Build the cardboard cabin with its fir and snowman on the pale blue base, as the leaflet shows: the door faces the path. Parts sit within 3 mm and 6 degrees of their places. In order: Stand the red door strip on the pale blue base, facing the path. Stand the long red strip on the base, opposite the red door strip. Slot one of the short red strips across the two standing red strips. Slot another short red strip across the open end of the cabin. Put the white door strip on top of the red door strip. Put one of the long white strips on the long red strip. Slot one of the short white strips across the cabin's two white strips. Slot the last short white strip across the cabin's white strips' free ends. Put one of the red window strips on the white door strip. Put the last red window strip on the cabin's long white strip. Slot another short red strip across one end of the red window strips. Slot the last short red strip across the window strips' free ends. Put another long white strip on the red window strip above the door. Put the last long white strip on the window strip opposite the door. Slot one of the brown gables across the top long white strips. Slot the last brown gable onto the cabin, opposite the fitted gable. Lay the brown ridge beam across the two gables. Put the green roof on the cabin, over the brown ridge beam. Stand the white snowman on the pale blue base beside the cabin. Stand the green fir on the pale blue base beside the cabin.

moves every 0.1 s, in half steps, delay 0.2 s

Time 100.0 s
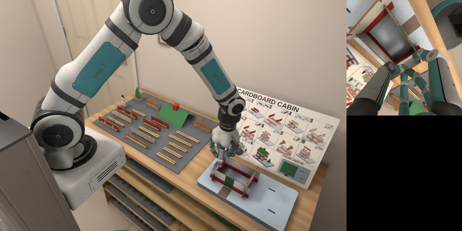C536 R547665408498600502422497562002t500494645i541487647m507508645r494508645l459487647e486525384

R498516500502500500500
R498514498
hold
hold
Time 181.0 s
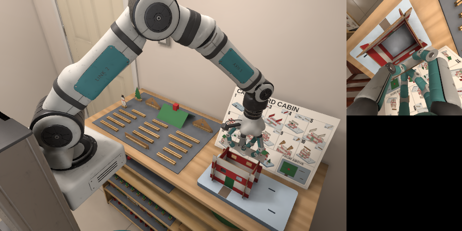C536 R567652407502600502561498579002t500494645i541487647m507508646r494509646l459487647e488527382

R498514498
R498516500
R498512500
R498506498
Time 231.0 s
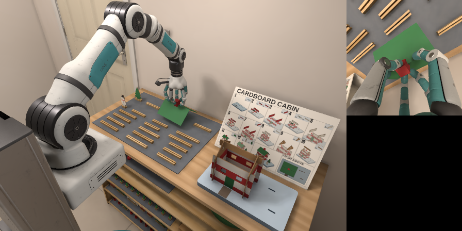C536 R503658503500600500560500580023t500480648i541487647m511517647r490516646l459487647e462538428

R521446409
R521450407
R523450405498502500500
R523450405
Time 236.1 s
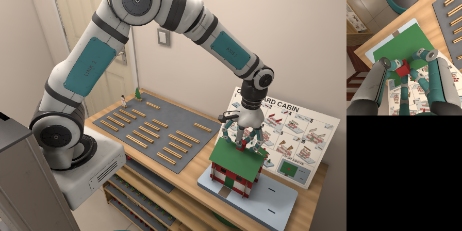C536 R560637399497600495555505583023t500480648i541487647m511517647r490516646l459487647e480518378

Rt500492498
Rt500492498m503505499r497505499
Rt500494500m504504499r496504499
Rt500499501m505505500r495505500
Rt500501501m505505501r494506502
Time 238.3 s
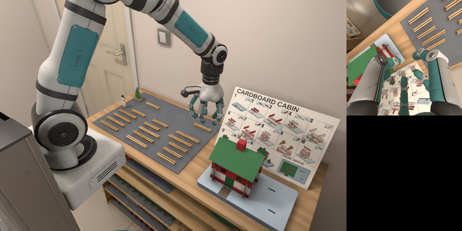C536 R527633431498600496557505582045t500474647i541487647m519526647r481526647l459487647e461509387

R424520574
R422520574504500500500
R422520574
R424520574502502500500
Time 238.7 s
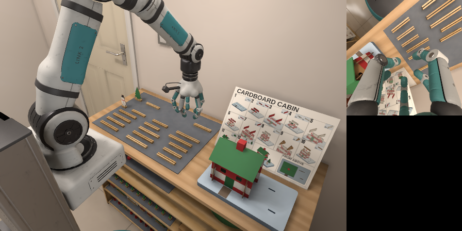C536 R510637448498600497557504582045t500474647i541487647m519526647r481526647l459487647e456510394

R426520576
R426520576
R424520574
R424520574504502500500
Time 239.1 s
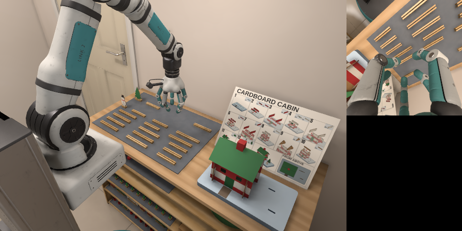C536 R493642465499600497558504582045t500474647i541487647m519526647r481526647l459487647e452512403

R424520574
R424520574
R424520574
R424520574
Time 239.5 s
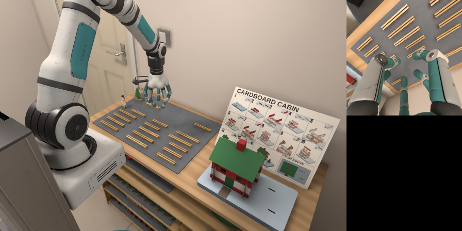C536 R476647483499600498559502581045t500474647i541487647m519526647r481526647l459487647e447517413

R424520572
R424520572504502500500
R426520574
R426520574
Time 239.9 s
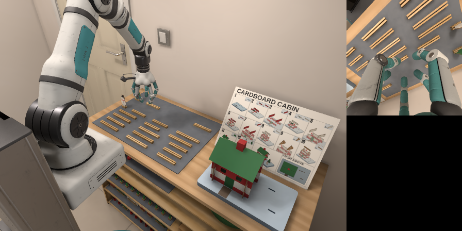C536 R458652499499600498559502581045t500474647i541487647m519526647r481526647l459487647e441524424

R424520574
R424520574
R426520574504502500500
R426522574
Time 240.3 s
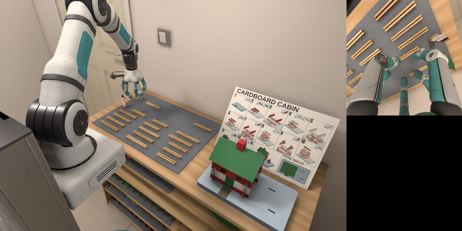C536 R441657516499600499559502580045t500474647i541487647m519526647r481526647l459487647e434535434

R428522570
R441524557
R456522542
R475518523
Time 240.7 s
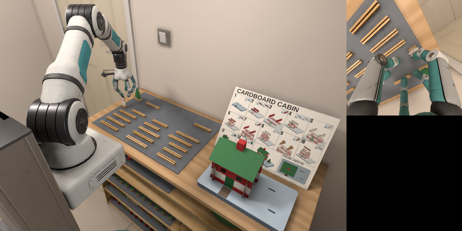C536 R426663532499600500560501580045t500474647i541487647m519526647r481526647l459487647e427549443

R489514509
R496508502
hold
hold
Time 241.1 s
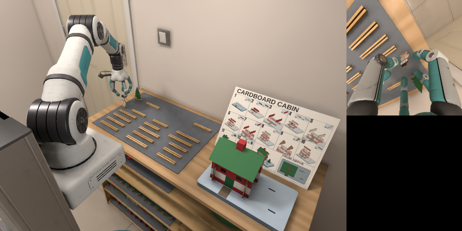C536 R422666536499600500560500580045t500474647i541487647m519526647r481526647l459487647e425555446

hold
hold
hold
R504496496
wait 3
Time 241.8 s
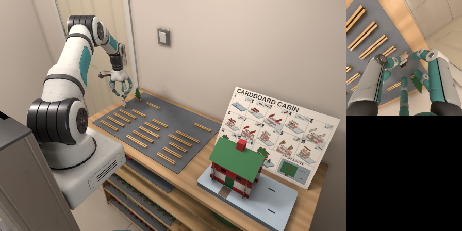C536 R423666536499600500560500580045t500474647i541487647m519526647r481526647l459487647e425554446

R500508496
R500522496500502500500
R500538498
R500546498
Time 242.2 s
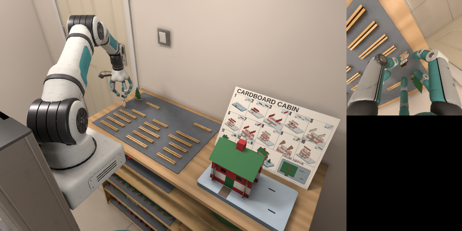C536 R423668536499600500560500580045t500474647i541487647m519526647r481526647l459487647e425556446

R500544496
R500536496
R500524498
R500514498502500500500
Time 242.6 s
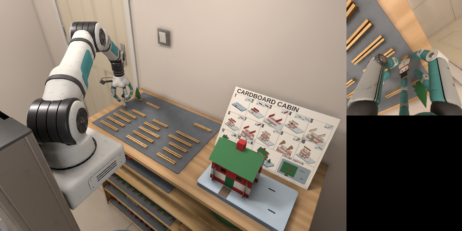C536 R422678536499600500561501579045t500474647i541487647m519526647r481526647l459487647e425562448

hold
hold
hold
Rt500509501m497495501r504495501
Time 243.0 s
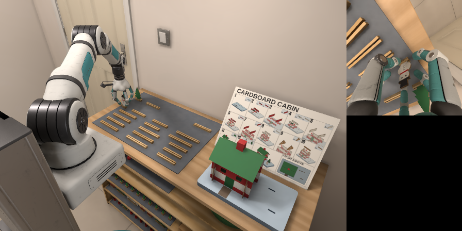C536 R422681536499600501561500579045t500474647i541487647m519526647r481526647l459487647e425563449

hold
Rt500509501m497495501
Rt500510499m496495500r504495500
Rt500512497m496495500r503495500
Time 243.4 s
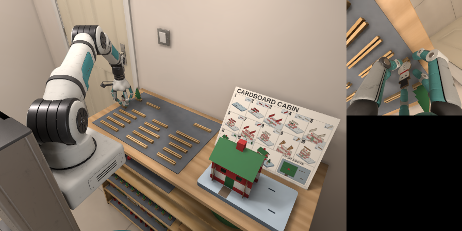C536 R422681536499600501561500579033t500482648i541487647m516522648r484522648l459487647e425563449

Rt500511497m496495500r504495500
Rm496494499r504494499
Rt500503499m495494498r505493498
Rt500502499m495493498r505493498
